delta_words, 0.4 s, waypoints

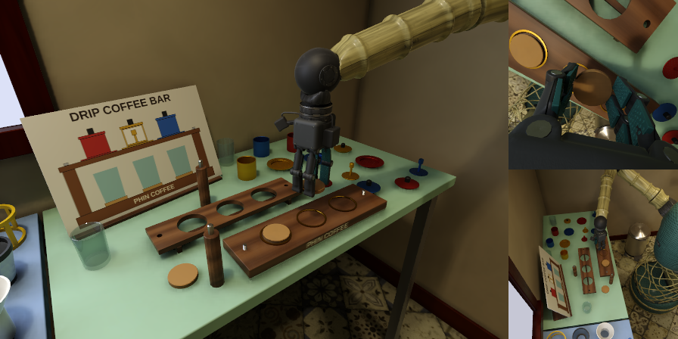R 115 330 589, 0 100 0, 64 0 77, 54. Camera 433, -2 45 89, 100 3 0

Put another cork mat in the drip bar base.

R right 76 down 22 away 17 cw 6 tipright 1 close 5
